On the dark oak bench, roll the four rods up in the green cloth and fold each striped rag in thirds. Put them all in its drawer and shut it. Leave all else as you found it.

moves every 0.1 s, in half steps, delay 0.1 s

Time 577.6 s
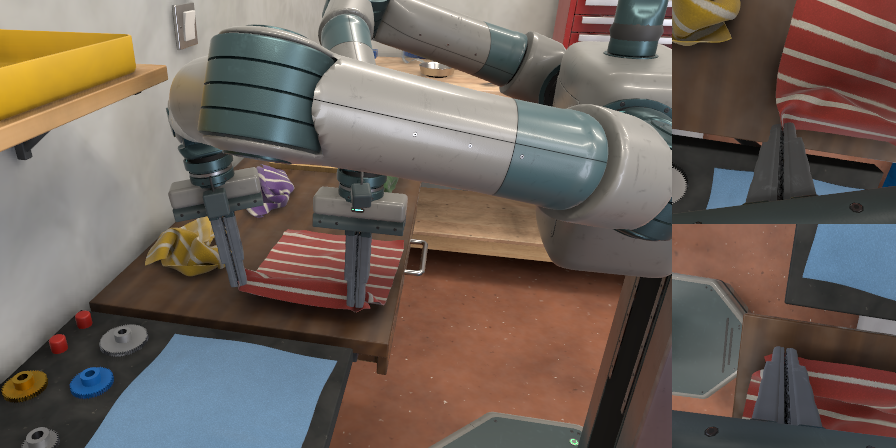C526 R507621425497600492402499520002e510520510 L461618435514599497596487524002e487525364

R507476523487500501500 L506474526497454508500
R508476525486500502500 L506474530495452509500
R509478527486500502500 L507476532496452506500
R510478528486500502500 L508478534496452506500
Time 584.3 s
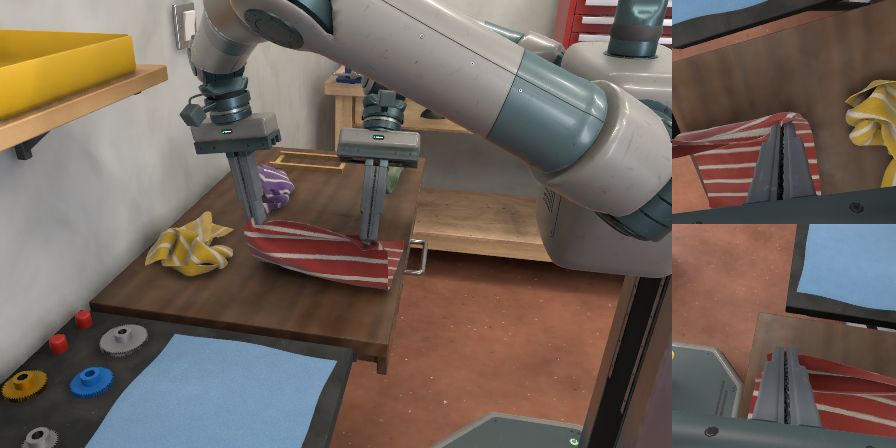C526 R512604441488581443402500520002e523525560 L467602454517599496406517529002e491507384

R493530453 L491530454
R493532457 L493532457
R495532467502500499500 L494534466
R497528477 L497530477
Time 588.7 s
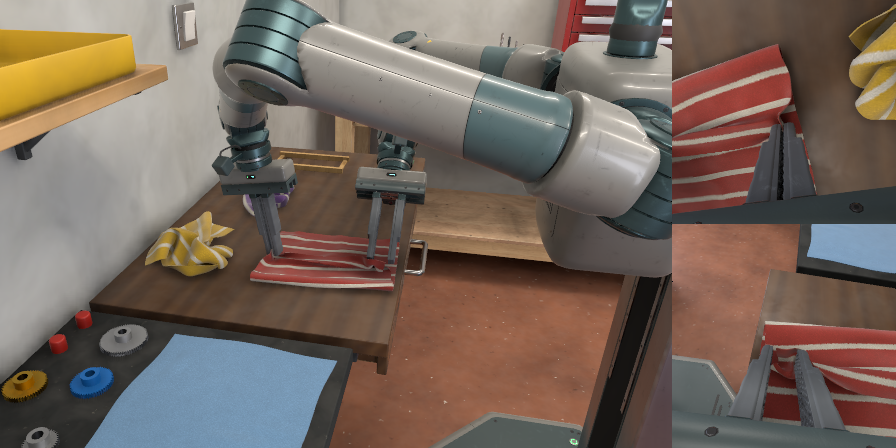C526 R520623463484566426402499521026e544553591 L471628475517599496406517529002e485525405

R505476513520500496500e483426479
R504478509522500495500e478430473
R504482505524500494500e471428467
R503484501526500494500
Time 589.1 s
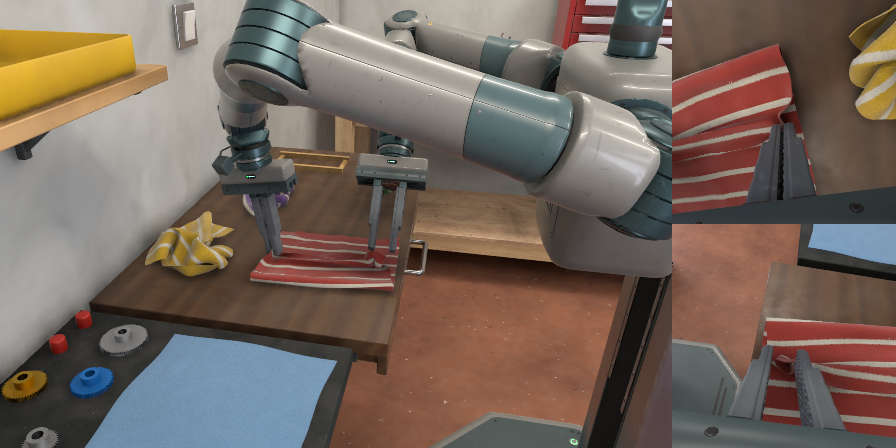C526 R520620465485573433402499521026e542545589 L471628475517599496406517529002e485525405

R503486497530500494500
R501488493536500493500
R501490491540500492500
R501490491542500491500e447406394
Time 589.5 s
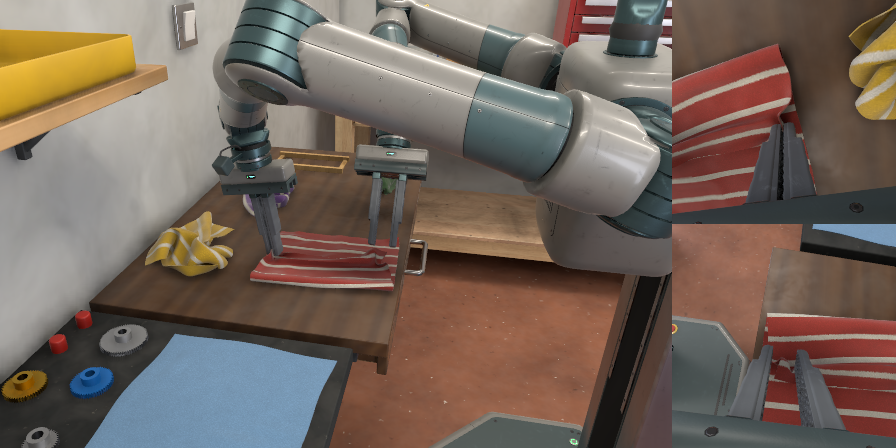C526 R520618464488584447402499521026e536532580 L471628475517598496406517529002e485525405

R501490491542500491500e453408389
R501490491542500491500e457418388
R501492493540500492500e464430394
R501492493536500493500e470444402
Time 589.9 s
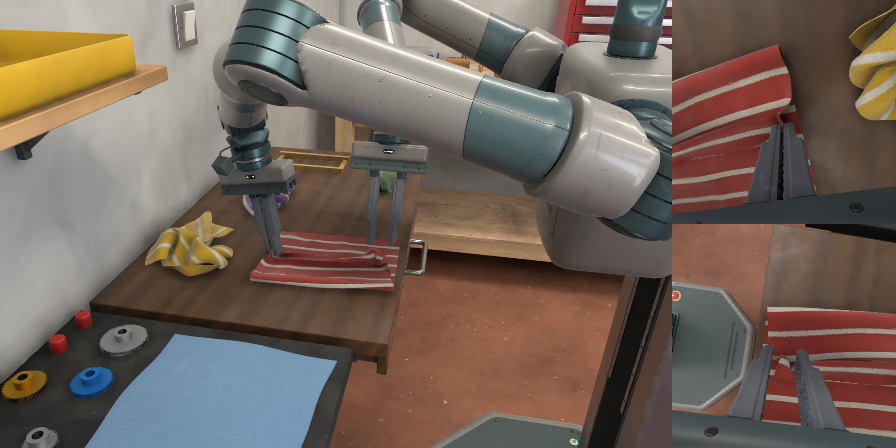C526 R520617463493595468402500521026e528517563 L471628475517598496406517529002e485525405

R502494495530500494500e476460417
R502494495524500494500
hold
hold
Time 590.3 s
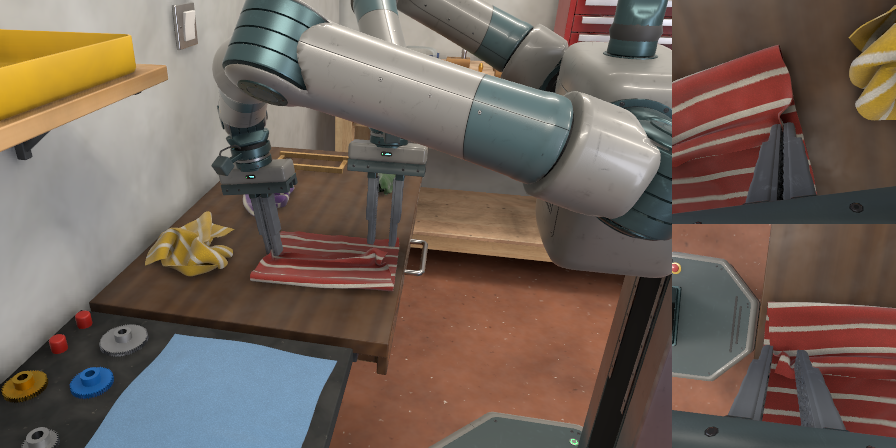C526 R520616462497599484402500521026e523509548 L471628475517599496406517529002e485525405

R502498499503500501500
hold
hold
hold
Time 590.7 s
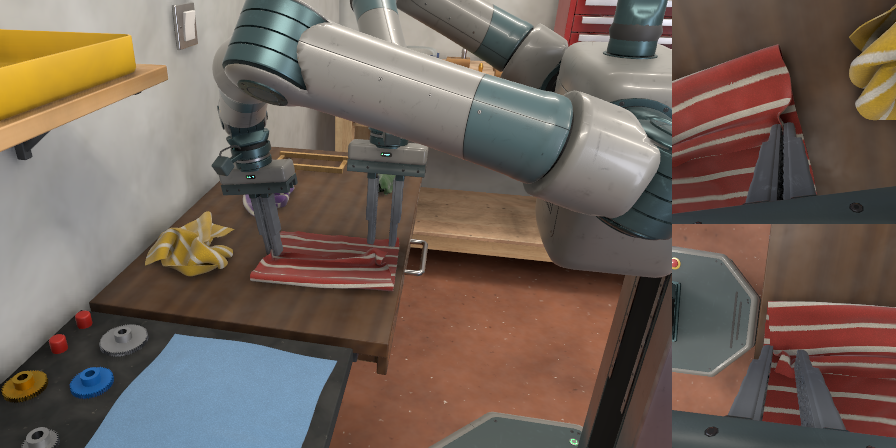C526 R520616462496599486402499521026e523508545 L471628475517599496406517529002e485525405

hold
hold
R501500497
hold
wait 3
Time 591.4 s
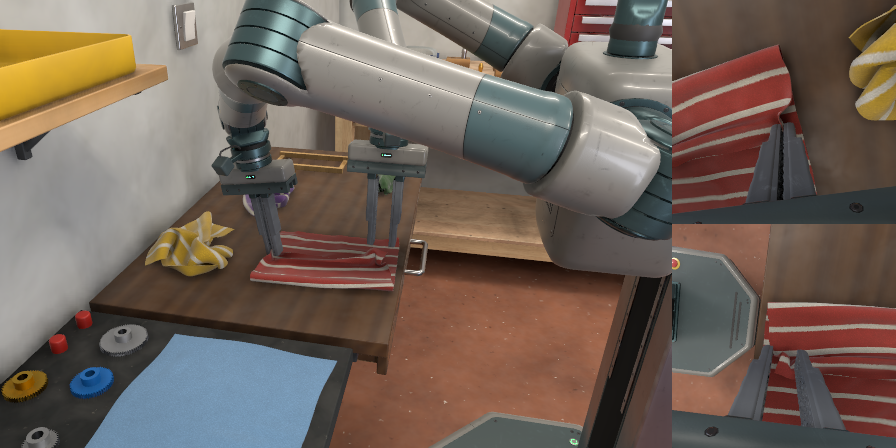C526 R520616462496599486402499521026e523508545 L471628475517599496406517529002e485525405

R503502503504500498500
R505506507506500498500
R505512513510500498500
R507516517514500498500
R508520518516500497500
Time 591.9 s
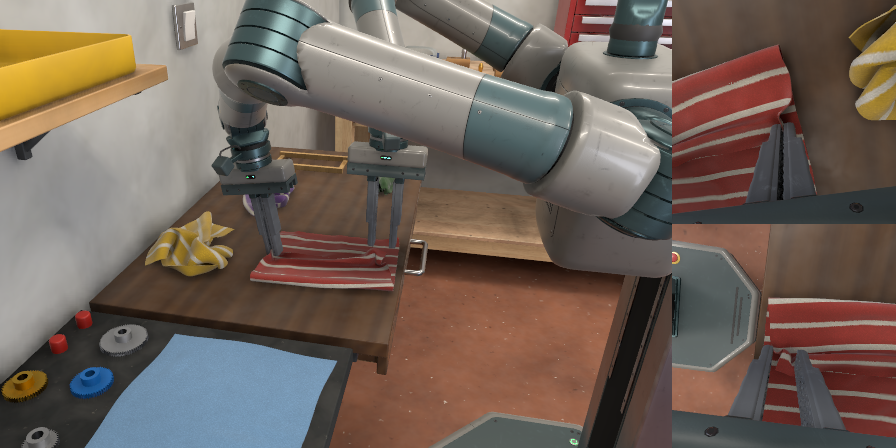C526 R520617463498599490402500521026e522508544 L471628475517599496406517529002e485525405

R508522518516500497500
R507524517512500497500
R505524513510500498500
R506528508
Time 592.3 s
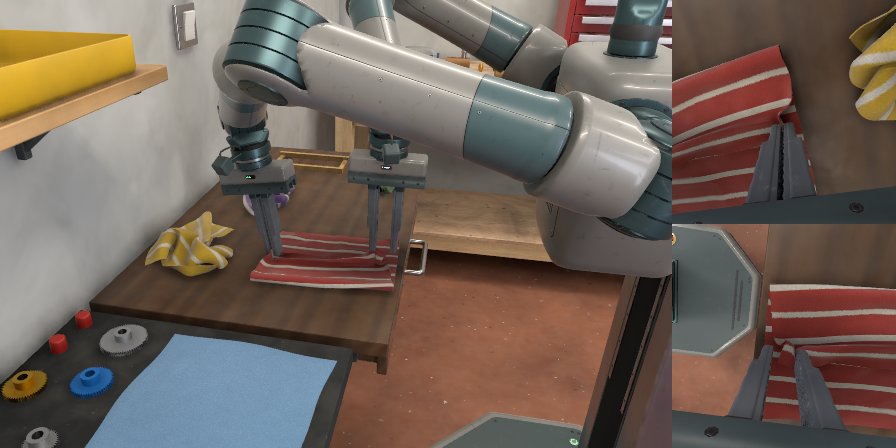C526 R521622467499600499402500521026e520509539 L471628475517599496406517529002e485525405

R503532503e486520487
R503532501e487520490
R502528499
R502518499
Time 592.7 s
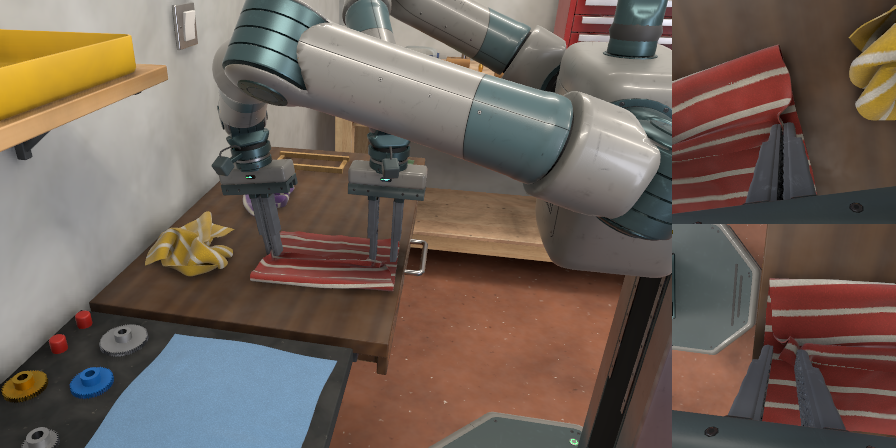C526 R521627467500600500402500521026e518511537 L471628475517599496406517529002e485525405

hold
hold
R502500499
R502500499500500500492
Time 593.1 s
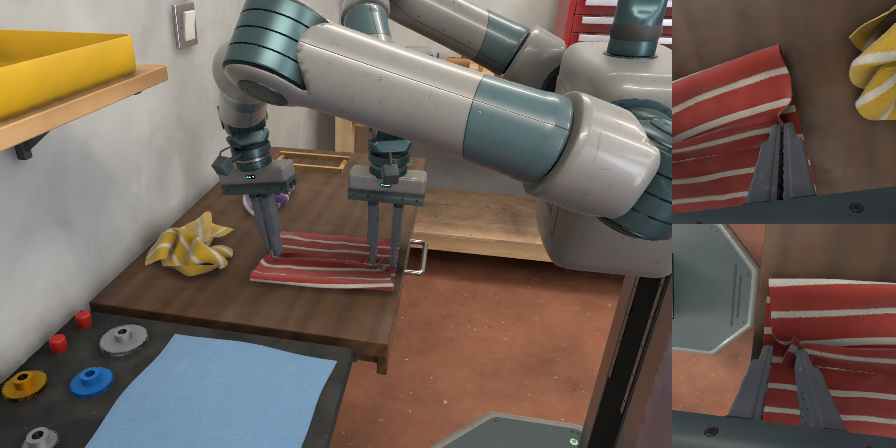C526 R521628467500600500402500521026e517513536 L471628475517599496406517529002e485525405

hold
hold
hold
R502498499500500500494
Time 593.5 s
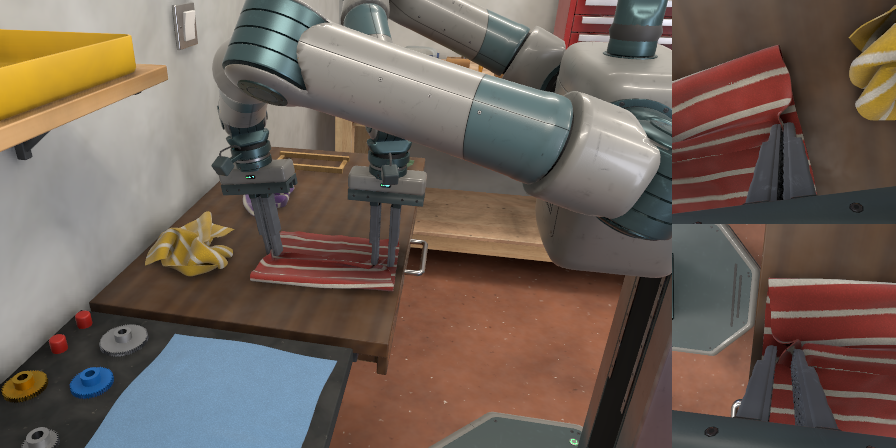C526 R521629467500600500402500521018e517513536 L471628475517599496406517529002e485525405

hold
hold
hold
R502498499500500500497
R502498499500500500497
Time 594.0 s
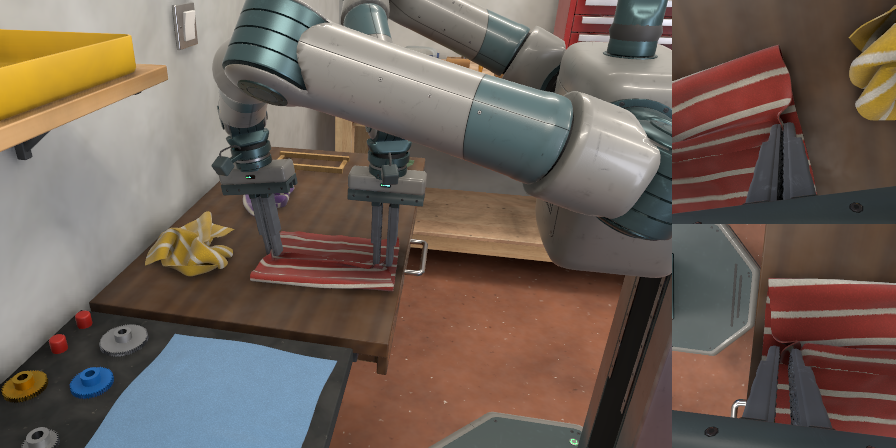C526 R521628467500600500402500521008e517513536 L471628475517599496406517529002e485525405

R502498499500500500497
hold
R503498501500500500506
hold
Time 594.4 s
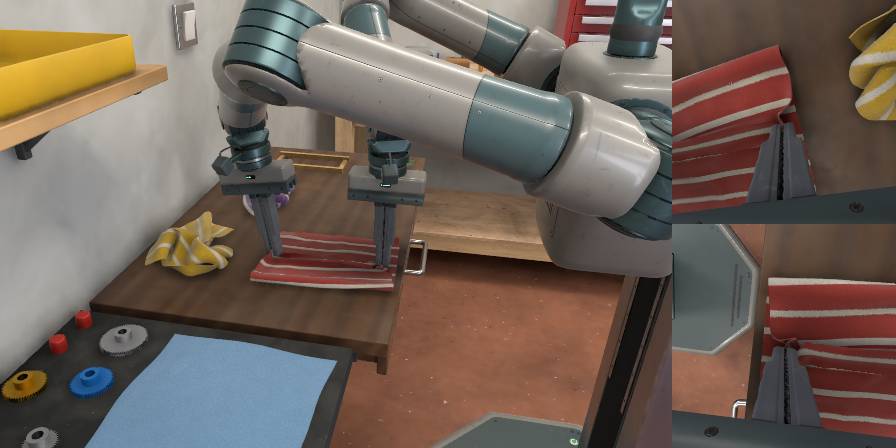C526 R521628467500600500402500521006e517513536 L471628475517599496406517529002e485525405

hold
R502500499
R502500499500500500495
hold
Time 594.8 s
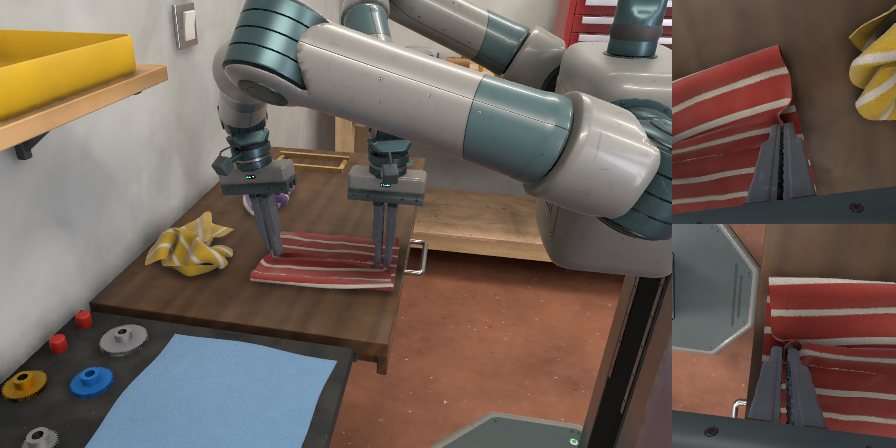C526 R521628467500600500402500521002e517513536 L471628475517599496406517529002e485525405

hold
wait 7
R501482497 L501484497
R501466493 L500466496
R502444490 L499444492
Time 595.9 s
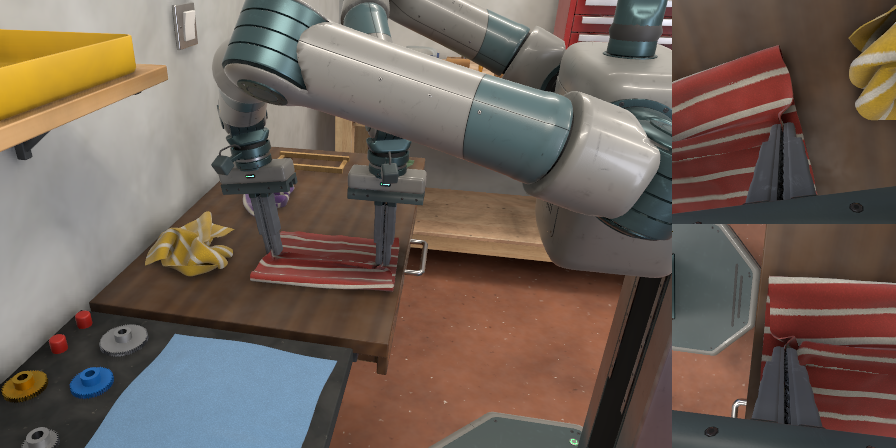C526 R521626467500600500402500521002e518511537 L471626475517599496406517529002e485524404

R503428488 L500428489
R502414484e531448507 L499412487
R501404482 L499404487e516454480
R501400482 L500400485e517452480
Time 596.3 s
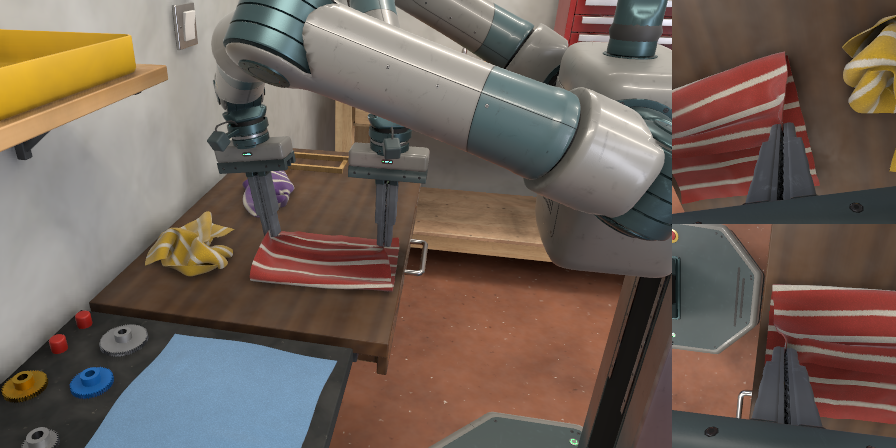C526 R521613464500600500402500521002e522503537 L471614473517599496406517529002e487517400

R502400480 L499400483e518454481
R501408478 L499408481e517458480
R501420476 L496420480e516466480
R500436474 L497436477e510476483
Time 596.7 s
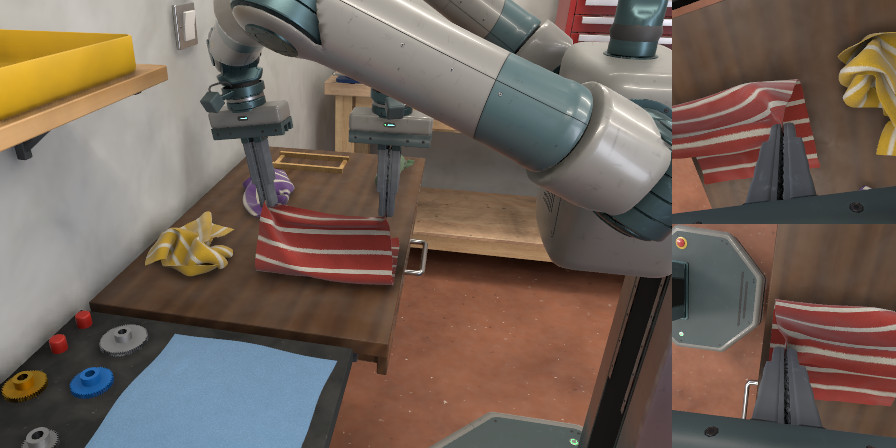C526 R521598461500600500402500521002e528495537 L470598470516599496406517529002e490509397

R499456472 L496454476e507484482
R495478467 L497478471e501494478
R493500462 L493498464e497502473
R491518452 L491518452e493510464
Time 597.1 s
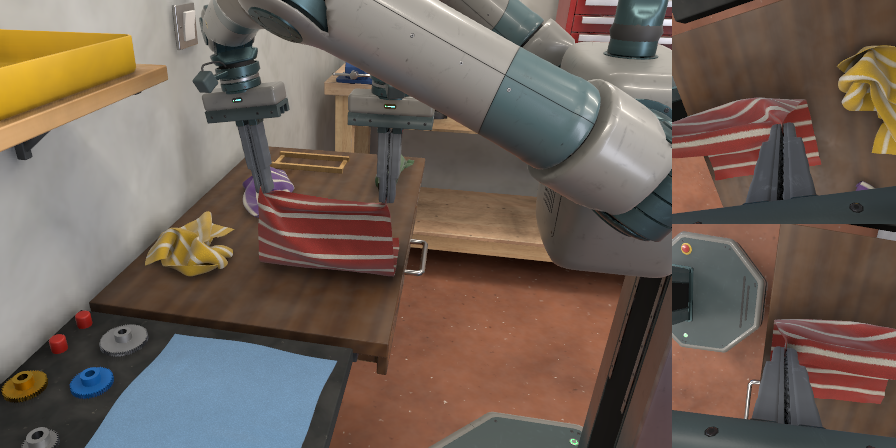C526 R520593456500600500402500521002e528493533 L469593465517599496406517529002e491506392

R491530443 L489530442e492516456
R488540436 L488540436e492522449
R489546433 L489546433e491526447
R488552436499500503500 L488550436e490528450
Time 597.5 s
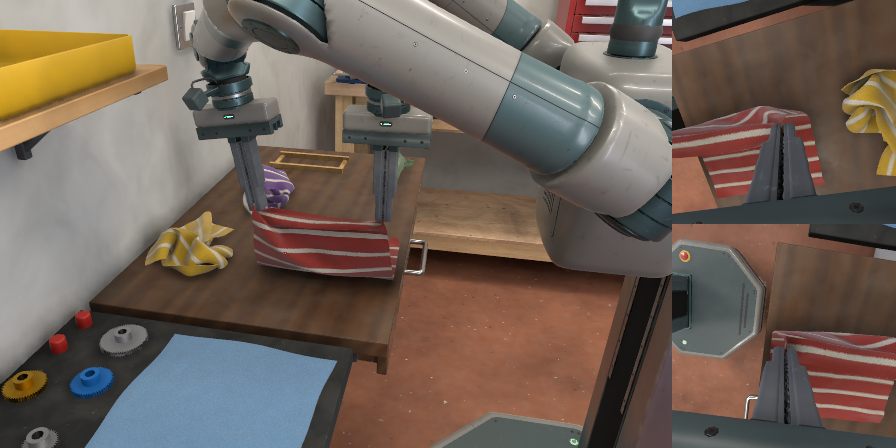C526 R519598447500600500402500521002e524495526 L467598457517599496406517529002e491508386

R491552443 L490550441e490530454
R492548456 L493548453e491528467
R496544469 L495544467e491524480
R498538486496500502500 L498538486
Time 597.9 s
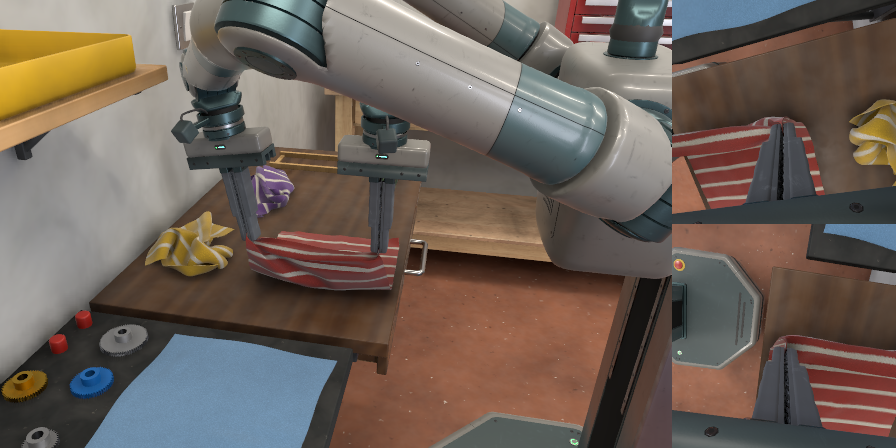C526 R516608437500600500402500521002e519501512 L465608447517598496406517529002e489512377

R503534501 L503534501496500502500
R508530514492500501500 L505530513494500500500
R507528523488500503500 L507528523492500501500
R509526531484500504500 L509526531490500502500
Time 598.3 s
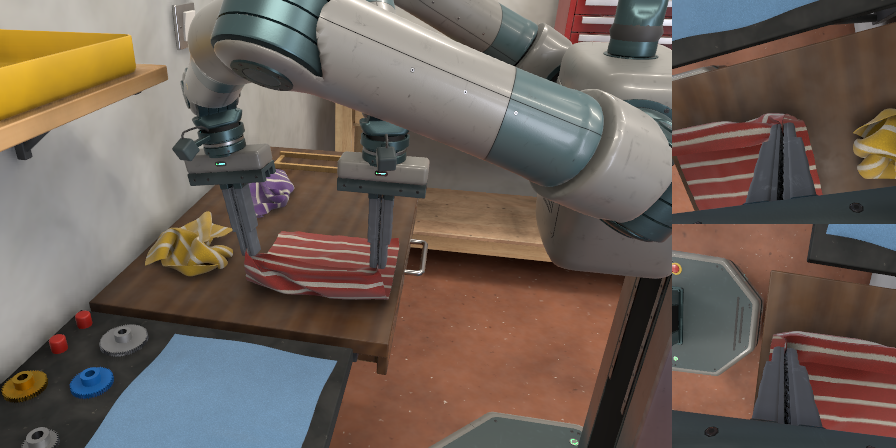C526 R517613438499600497402499521002e517503514 L465613447517598494406518528002e488515381

R508526536482500503500 L510526535488502503500
R510524539482500503500 L510524539488502503500
R510524539482500503500 L510522539489502505500
R512520538484500503500 L510520539489500505500
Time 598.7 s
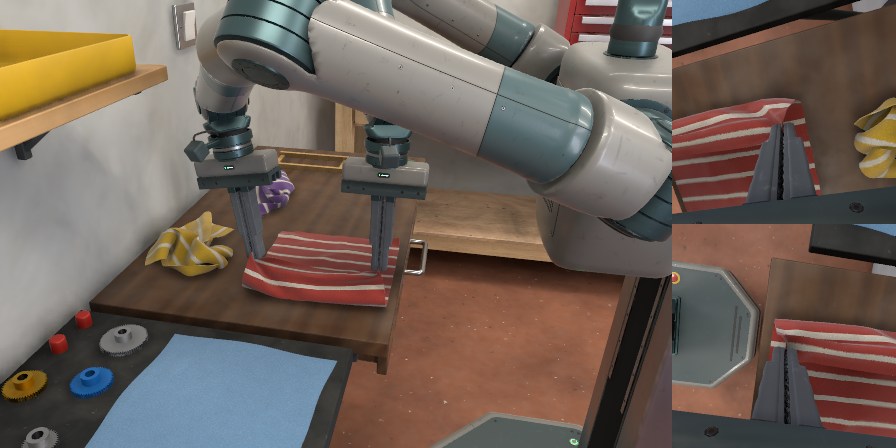C526 R518617444497599488402499521002e517505522 L466617453516598488406519528002e487516388

R511520537484500503500 L509520537491500504500
R512520534486500504500 L509520533492500501500
R509520533488500503500 L509520531494500500500
R509518531488500503500 L509520531494500502500
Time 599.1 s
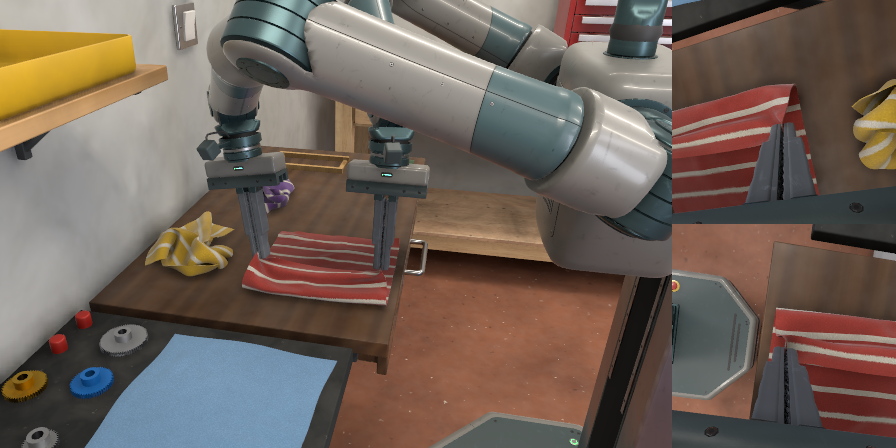C526 R519621450495598479402500521002e518509534 L468621459514597482406519527002e486518398

R509518531488500503500 L509518533e502512551
R509518533488500503500 L509518533496500502500e502516551
R509518533488500503500e512528560 L509516533496500502500
R509518531488500503500 L509516533496500502500
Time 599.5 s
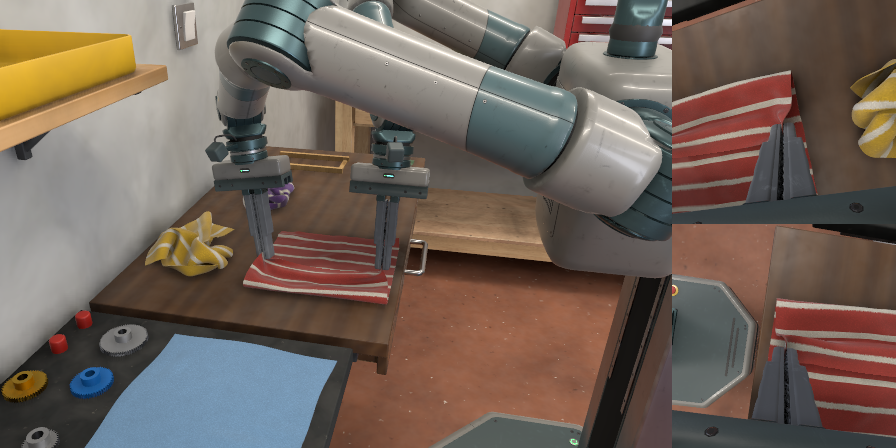C526 R520624456493596471402499521002e520514546 L469625465513597479406519527002e487521407

R508516529490500502500 L509516531496502502500
R509514527492500501500 L507514527496500502500
R507512523492500501500 L508512525
R508510518 L506508519498500501500
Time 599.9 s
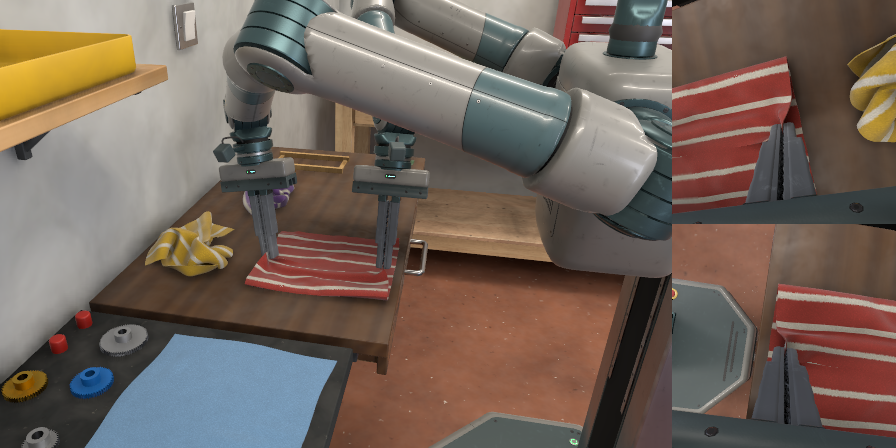C526 R521627461493594466402500521002e522519555 L470627470513597477405519527002e487523414

R506508515494500502500 L506508515
L504504509
R502502504
hold
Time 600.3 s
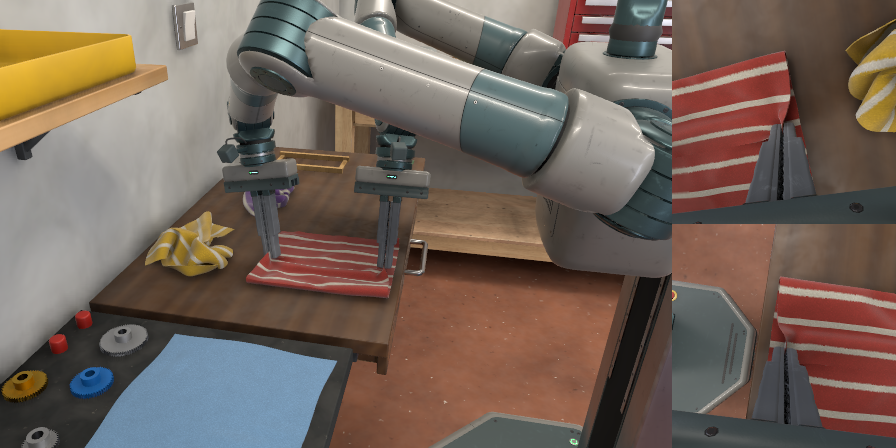C526 R522628463492593464402499521002e523522559 L470629472513596477406519527002e487524416

hold
L501498497498500501500
hold
hold
L502498499500500500500
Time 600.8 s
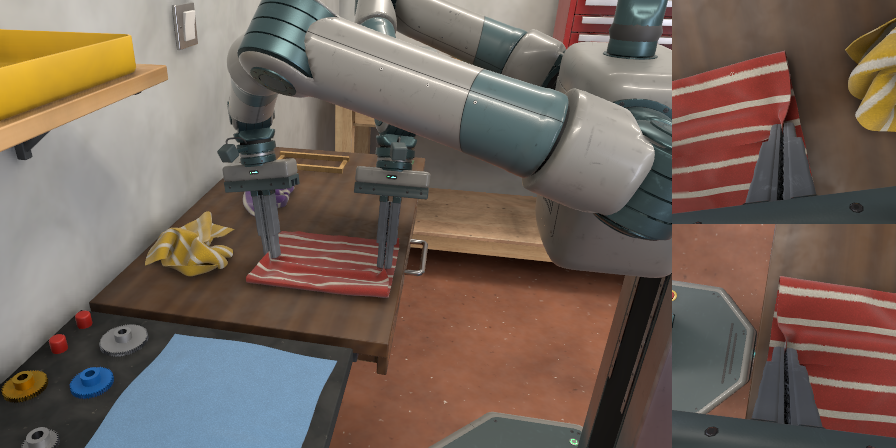C526 R522628463492593464402499521002e523522559 L470629472512596476406519527002e487525417

R504498498500500500510 L502498499500500500510
R506498498500500500507 L500498500500500500507
R509498496500500500511 L496498500500500500511
R511498495 L494498500
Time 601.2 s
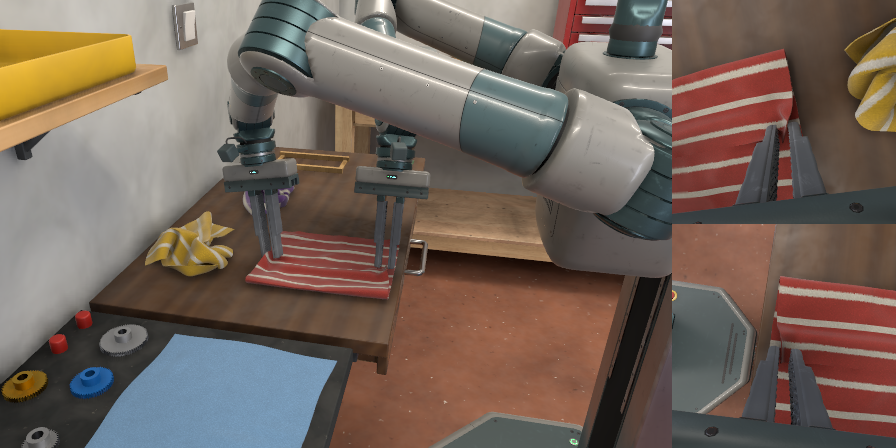C526 R522628463492593464402500521008e523522559 L470629472512596476406519527009e487525417

R512498497500500500517 L492496501500500500508
R510496498 L494496500
R508490499500498500500 L496488502502502499500
R505480502501492502500e512474502 L499478503502506499500
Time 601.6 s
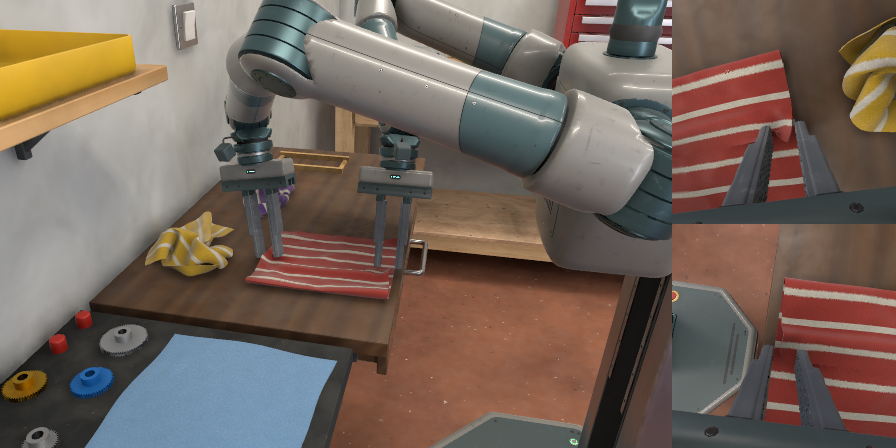C526 R523628462492593464402500521026e523522559 L469628472513596476406519527026e487525417

R505470507500486506500e519460505 L502468506503512497500
R505464513501482508500 L505464511502520495500
R507470517502478510500 L506470515502524495500
R505480517504476509500 L507482517504526494500
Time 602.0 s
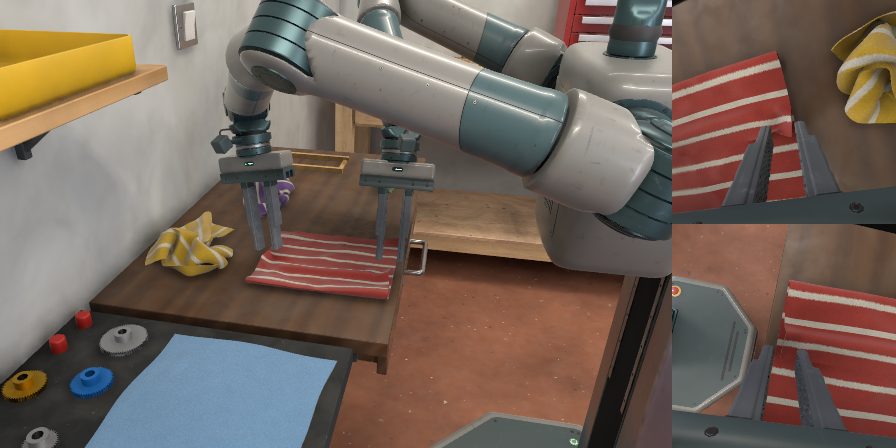C526 R524623464492593463401496513026e527515561 L469624474513596476408521534026e488524417

R506492519506472508500 L505492517505528496500
R504496520506470510500 L506496519507528495500
R505498522509468511500 L507498521507532495500
R506498524511466511500e511474495 L510498524508534494500e500508511
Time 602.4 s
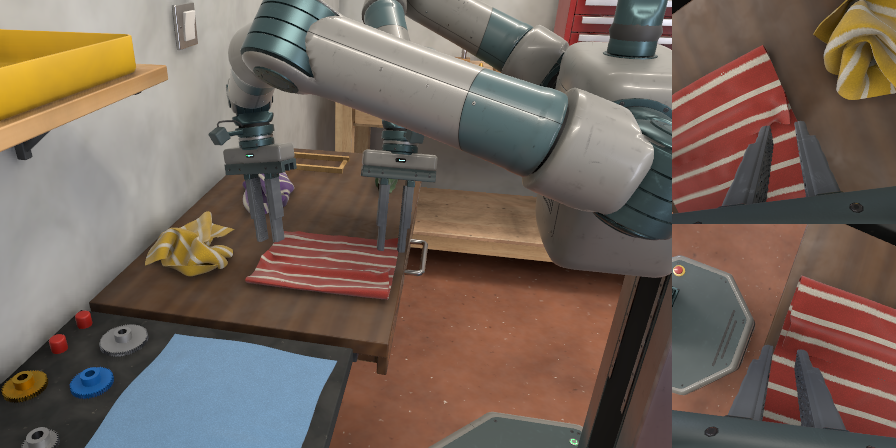C526 R525622467492593465400491497026e530512562 L469622477512597477416522549026e488525418

R505500526513464510500e511470489 L511498526509536496500
R505500528515462509500e508478494 L509498527512536497500
R503500529515460511500e507496506 L510498528512538497500
R506500530515458511500e505504511 L510498528512538497500
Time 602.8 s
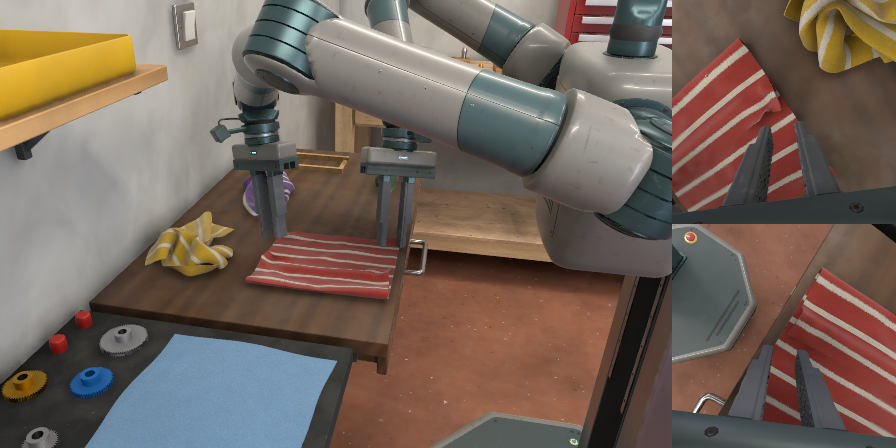C526 R525622472494595470404486475026e531508561 L471622482510597480428521566026e488525420

R506500530516458508500 L511500530512540497500
R504500531516456508500 L511500530513542499500
R503500529516456506500 L512500529511542500500
R503500529518456506500 L512498529511542500500
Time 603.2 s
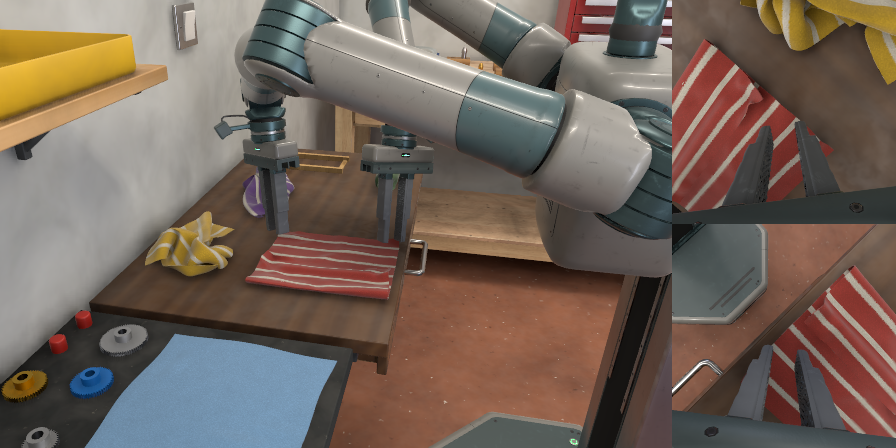C526 R526622477495597476412484454026e532508562 L472622486507598484443517581026e488526420

R503498529518456506500 L512498529511540500500
R505498528518456506500e502482488 L510500528511540500500
R505500526515456505500e501486487 L509500527509540501500
R504500524514458503500 L510500524510540502500
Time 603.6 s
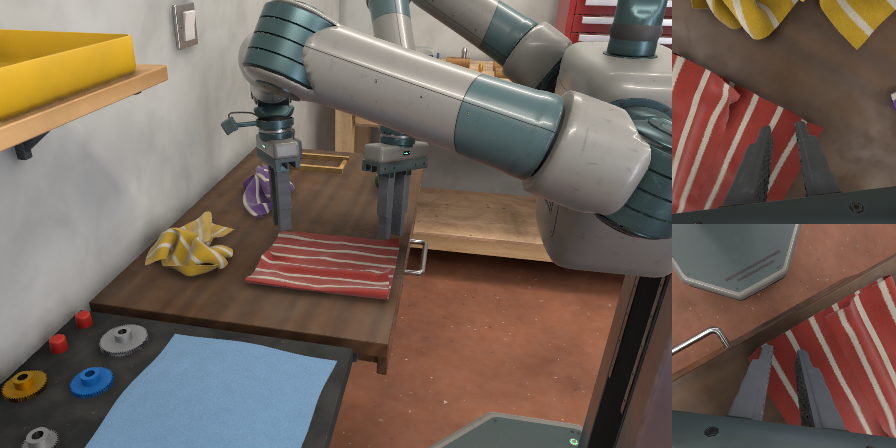C526 R526622482496599484428486432026e533505560 L474623492504599488464512593026e488527420

R503500523514458503500 L509500522508538503500
R502500521512460502500 L509500520507538501500
R503500518512462502500 L508498518507536501500e500506506
R503500516509466501500 L507500517506534500500
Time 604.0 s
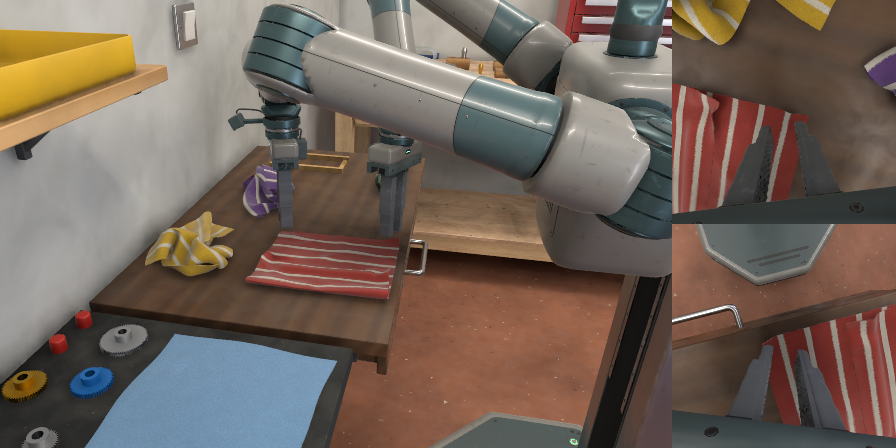C526 R526622486498600491449492414026e533503559 L475623496501600493489507599026e487529421

R504500514507468501500 L505500513504530500500
R503500512506470500500 L506500508503528501500
R503504507504474500500e493522514 L504504505503526501500
R502510504503476501500e488534518 L503510503500524500500
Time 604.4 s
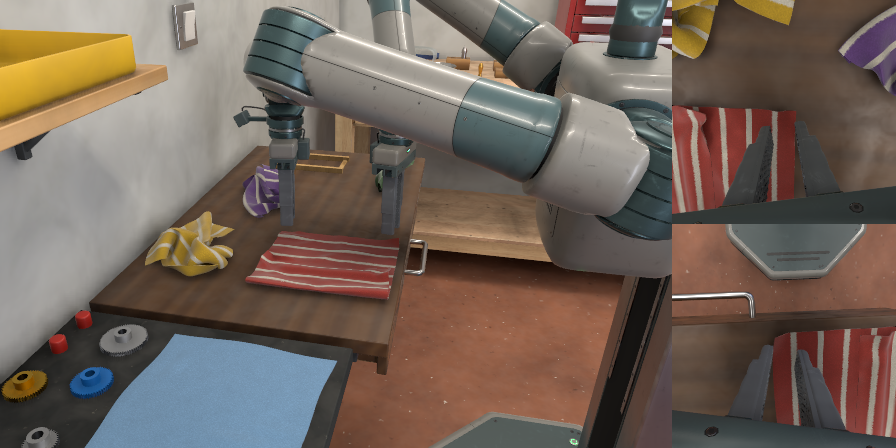C526 R526623489499600495466495406026e533504559 L476623499499600495506505600026e487529421

R502516504501478502500e488540518 L503518501500522500500
R503520501501482502500 L502522499500518500500
R503516501501486502500 L502520499500514500500
hold
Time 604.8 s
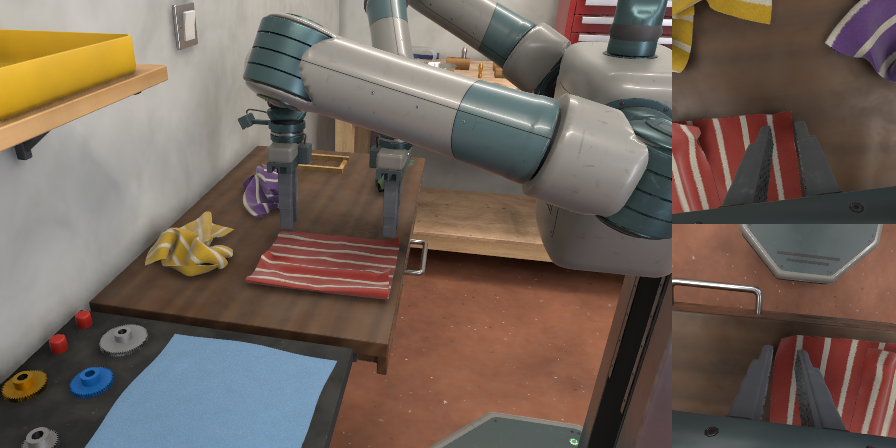C526 R526625490499600496476495403026e531509561 L476626499499600495518505598026e487531422

hold
hold
hold
R501506497 L501502497
R501512497 L501508497
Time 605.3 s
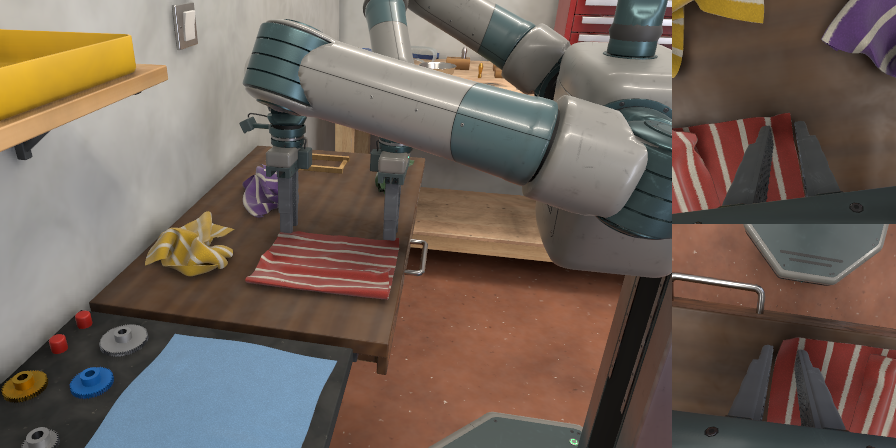C526 R527626490499600496480496402026e530510561 L476627499499600495521505598026e487533422

R500518496 L501514497
R500520496 L501516497
R500518496 L501516497
R503514497 L501512497
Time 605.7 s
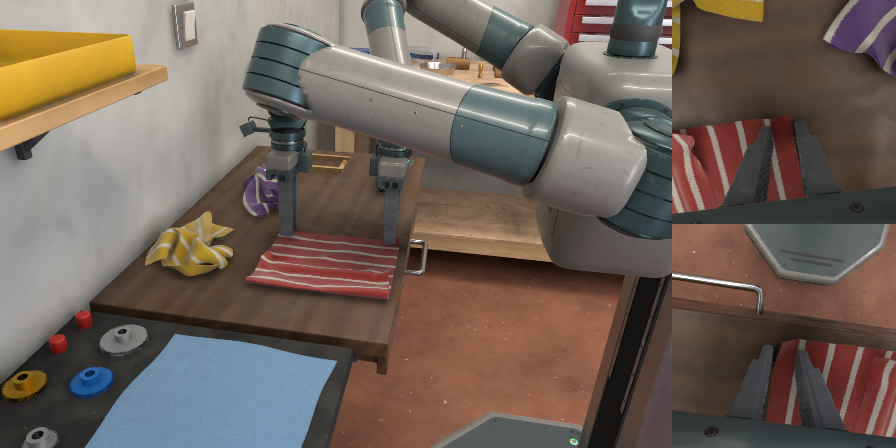C526 R526629490499600496480496402026e528513561 L476630499499600495521505598026e486534422

R501508497500500500500
R501504497
hold
hold
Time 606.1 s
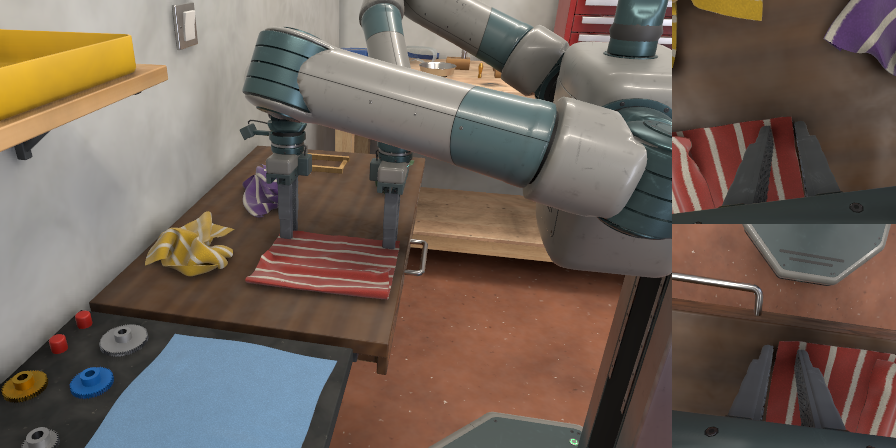C526 R527631489499600496480496402026e528514560 L476631499499600495521505598026e486535422

hold
R501502497500500500496 L501504497500500500496
hold
R501502497500500500496 L500504496500500500495
hold
